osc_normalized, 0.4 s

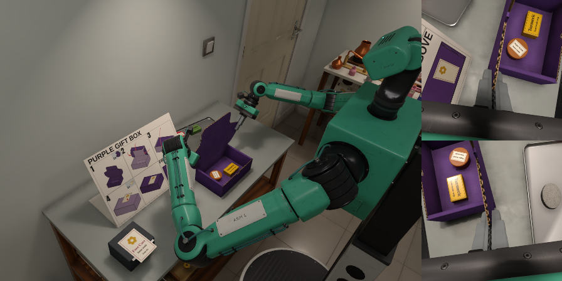R 595 -163 160, 7 57 -82, 99 -11 1, 2. L 597 156 159, 7 -58 -81, -99 -11 -1, 2. Base. Camera 16 889 1082, 43 -63 -65, -78 -62 9

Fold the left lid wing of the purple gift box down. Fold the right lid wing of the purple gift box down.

[-0.100, 0.027, 0.000, -0.007, -0.013, -0.444, 1.00, -0.101, -0.022, 0.004, -0.014, -0.008, 0.438, 1.00, 0.000, 0.000, 0.000]
